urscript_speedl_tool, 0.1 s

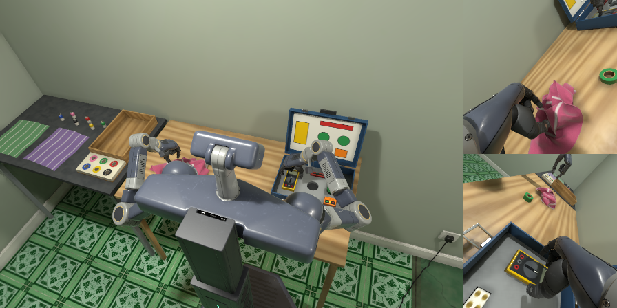R 163 1183 914, -1 100 0, -93 -1 36, 45, tips 15 5 124, 15 88 125, 6 43 74, -10 40 66, -21 39 59. L -384 1098 989, 0 100 0, -66 0 -75, 16, tips 15 -25 124, 15 -69 126, 7 -44 74, -10 -41 66, -21 -39 60. Base. Camera 1250, -7 74 67, 99 10 0

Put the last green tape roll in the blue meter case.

speedl(in_tool([0.041, 0.081, -0.121, 0.00, 0.01, 0.26]), a=5) # right
rq_move(125) # right
set_thumb([0.000, 0.000, 0.000]) # right
set_index([0.000, 0.000, 0.000]) # right
set_middle([0.000, 0.000, 0.000]) # right
set_ring([0.000, 0.000, 0.000]) # right
set_little([0.000, 0.000, 0.000]) # right
speedl(in_tool([0.000, 0.000, 0.000, 0.00, 0.00, 0.00]), a=5) # left
rq_move(211) # left
set_thumb([0.000, 0.000, 0.000]) # left
set_index([0.000, 0.000, 0.000]) # left
set_middle([0.000, 0.000, 0.000]) # left
set_ring([0.000, 0.000, 0.000]) # left
set_little([0.000, 0.000, 0.000]) # left
set_base([0.000, 0.000, 0.00])
